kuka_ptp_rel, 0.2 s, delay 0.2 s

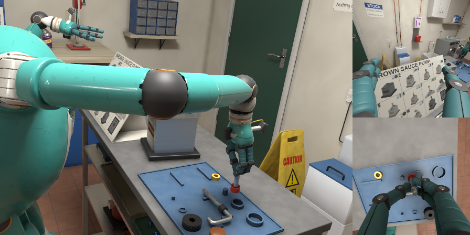R joints 89 69 -81 82 -85 76 -57, 557 -334 114, 13 0 -99, -1 -100 0, 1, tips 0 -8 145, 12 9 146, -12 11 146. L joints -9 46 73 134 -75 73 -102, 302 429 350, 90 -39 -17, -40 -92 -1, 126, tips 0 75 145, 12 -74 147, -12 -74 147. Torso joints 483. Base. Camera 36 -1004 559, 40 85 -35, 92 -39 10

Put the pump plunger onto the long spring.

R: PTP_REL {A1 3.82, A2 0.17, A3 -0.61, A4 8.26, A5 -4.08, A6 -1.97, A7 -0.84}
R: GRIP(0.0)
L: PTP_REL {A1 0.02, A2 0.01, A3 0.10, A4 -0.04, A5 0.08, A6 0.01, A7 -0.02}
